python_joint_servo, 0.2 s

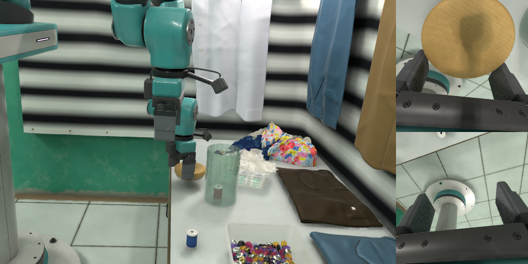R joints 8 55 120 -88 20 79, 563 -241 320, 1 0 -100, 0 -100 0, 94. L joints 11 89 95 -111 21 132, 565 141 63, 0 -1 -100, 51 -86 1, 92. Camera 646 -989 557, -3 95 -31, 100 5 6
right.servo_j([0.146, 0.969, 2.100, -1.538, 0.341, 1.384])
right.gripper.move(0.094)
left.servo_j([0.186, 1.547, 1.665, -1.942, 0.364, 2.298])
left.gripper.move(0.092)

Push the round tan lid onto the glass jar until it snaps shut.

left.servo_j([0.151, 1.448, 1.780, -1.943, 0.366, 2.338])
left.gripper.move(0.080)
